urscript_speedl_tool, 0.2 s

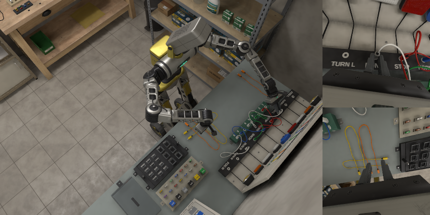R 189 1441 553, 0 100 0, -71 0 -71, 28. L 728 1560 738, 42 71 -57, -80 0 -59, 12. Base. Camera 2469, -4 89 44, 100 5 0

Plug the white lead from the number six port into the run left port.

speedl(in_tool([0.000, 0.000, 0.000, 0.00, 0.00, 0.00]), a=5) # right
rq_move(191) # right
speedl(in_tool([-0.043, 0.001, 0.044, 0.00, 0.00, 0.00]), a=5) # left
rq_move(255) # left
set_base([0.000, 0.000, 0.00])
